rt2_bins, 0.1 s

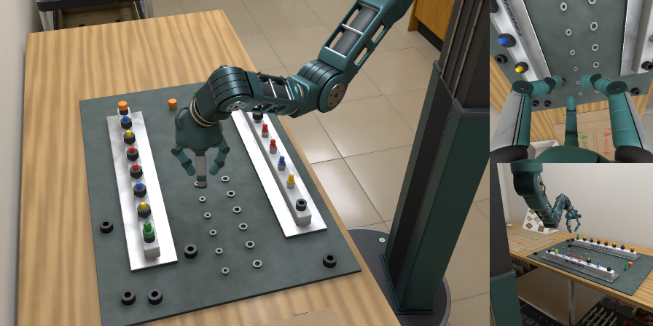R 531 289 1033, -1 -1 -100, -89 46 0, 34, tips 0 -25 152, 22 13 152, -22 13 152. Base. Camera 468 1140 1804, -2 -75 -66, -100 3 0

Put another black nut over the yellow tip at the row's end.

0 134 144 128 128 128 131 196 128 128 128 128 128 128 128 128 128 128 128 128
